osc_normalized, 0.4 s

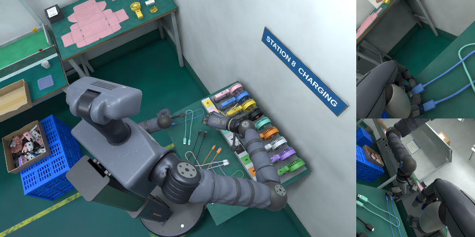R 397 -60 172, 5 58 -81, -43 75 50, 8, tips 15 30 124, 15 64 125, 6 43 74, -10 40 66, -21 39 59. L 339 190 -4, 0 0 -100, -55 -84 0, 6, tips 17 -31 106, 18 -60 108, 6 -44 74, -10 -40 66, -21 -40 60. Base. Camera 19 -386 1224, 26 39 -88, 65 -75 -14

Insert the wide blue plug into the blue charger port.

[0.000, 0.000, 0.000, 0.000, 0.000, 0.000, 0.82, 0.000, 0.000, 0.000, 0.000, 0.000, 0.000, 0.000, 0.000, 0.000, 0.000, 0.000, 0.000, 0.000, 0.000, 0.000, -0.001, -0.004, -0.003, 0.000, 0.000, 0.000, 1.00, 0.007, -0.044, -0.007, 0.006, 0.039, -0.012, 0.005, 0.000, -0.028, 0.000, 0.000, -0.029, 0.004, 0.000, -0.028, 0.000, 0.000, 0.000]
